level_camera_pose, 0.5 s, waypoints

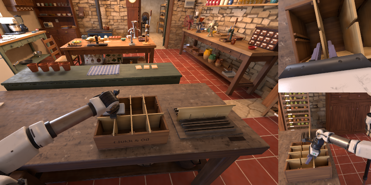R -132 496 470, -5 87 50, 100 0 9, 22. Base. Camera 1412, 0 59 81, 100 0 0
R467624367495587550600500509022 B500500500

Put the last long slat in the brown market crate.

R469610368496587549600500507022
